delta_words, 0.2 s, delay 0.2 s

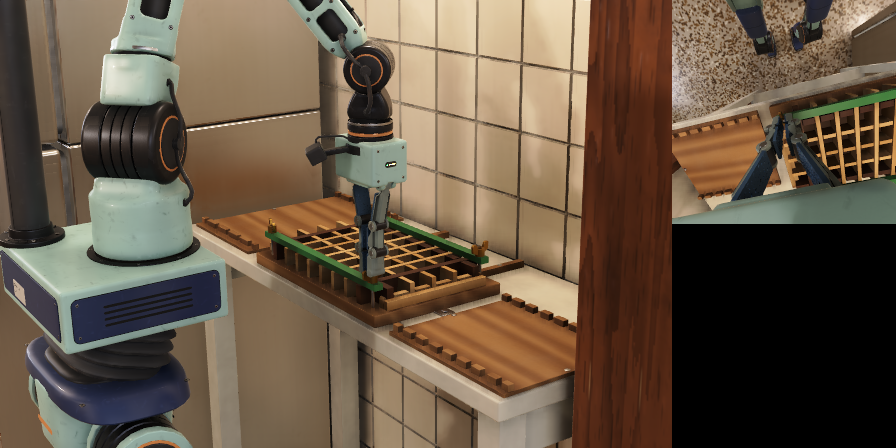R 38 504 1464, -1 100 0, -55 0 83, 6. Base. Camera 590, -1 29 96, 100 3 0

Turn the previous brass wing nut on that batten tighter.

R right 1 down 2 away 2 cw 2 open 40
